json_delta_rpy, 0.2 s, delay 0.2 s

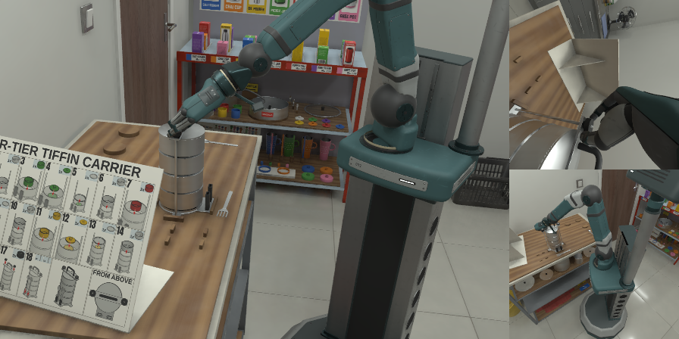R 501 -330 1146, 8 -67 -74, 99 12 1, 13, tips 16 27 124, 15 67 126, 6 43 74. Base. Camera 1325 459 1620, -74 -51 -45, -59 80 6

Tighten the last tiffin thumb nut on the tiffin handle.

{"arm": {"position": {"x": 1.0, "y": -1.9, "z": -0.2}, "rotation": {"roll": 9.2, "pitch": 0.6, "yaw": -7.1}, "grip": 0.00, "thumb": {"thumb_x": -0.5, "thumb_y": -4.1, "thumb_z": 1.1}, "index": {"index_x": -1.5, "index_y": 4.8, "index_z": 1.1}, "middle": {"middle_x": 0.0, "middle_y": 0.0, "middle_z": -1.5}}}
